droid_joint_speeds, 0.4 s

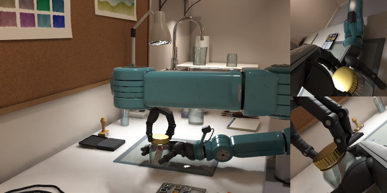R joints 62 -18 -68 43 17 0 102, 574 298 37, -8 97 -21, 100 8 0, 93, tips 15 -8 124, 21 100 125, 4 100 125. L joints 104 56 -91 81 122 -67 -63, 576 273 97, 0 -1 -100, -16 99 0, 50, tips 11 -12 124, 23 -78 125, 5 -77 125. Torso joints 160. Camera -364 756 424, 89 -41 -18, -41 -91 1

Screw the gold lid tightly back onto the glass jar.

[-0.04, 0.57, -0.02, 0.81, 0.12, -0.28, 0.03, 0.00, 0.000, 0.000, 0.000, 0.000, 0.003, 0.000, 0.000, 0.000, 0.000, 0.00, 0.00, 0.00, 0.00, 0.00, 0.00, 0.00, 0.64, 0.006, -0.002, 0.000, -0.003, -0.002, 0.002, 0.000, 0.000, 0.000, 0.000]
